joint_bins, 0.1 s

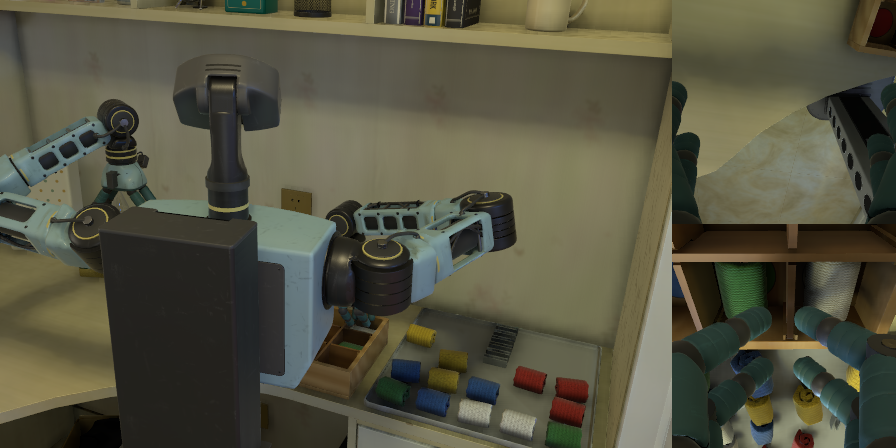R joints 97 37 -106 114 89 -88 84, 400 -140 102, -2 -18 -98, 99 -14 1, 13, tips 19 -15 131, 19 14 131, -19 14 131, -19 -15 130. L joints 129 91 -97 130 -69 114 -46, 310 342 289, 0 0 -100, 0 -100 0, 112, tips 19 66 131, 19 -66 131, -19 -66 131, -19 66 131. Torso joints 657. Base. Camera -824 -389 808, 90 23 -37, 26 -97 3

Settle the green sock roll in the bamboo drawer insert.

126 134 129 136 126 134 131 18 128 130 127 128 125 127 128 124 126 128 131 127 128 128 128 128 128 128 128 255 128 128 128 128 128 128 128 128 128 128 128 128 128 128 128 128
